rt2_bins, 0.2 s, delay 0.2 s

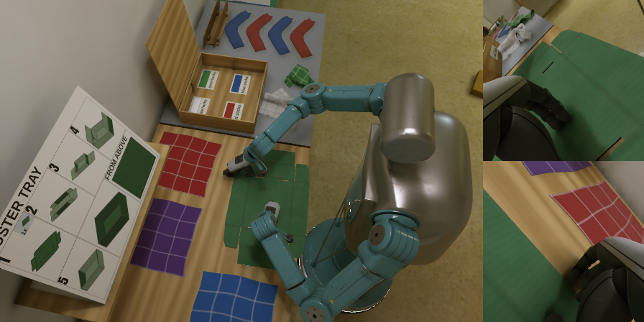R 561 -39 -1, -13 -3 -99, 97 23 -13, 26, tips 17 19 106, 16 75 107, 6 44 75. L 400 119 17, 0 0 -100, -4 100 0, 57, tips 15 -11 124, 22 -83 125, 4 -83 125. Base. Camera 375 628 1256, 14 -50 -85, -97 -26 0

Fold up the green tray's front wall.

0 126 127 128 129 129 127 187 128 128 128 128 128 128 128 128 128 127 128 128 128 128 128 103 128 128 128 128 128 128 128 128 128 128 128 128
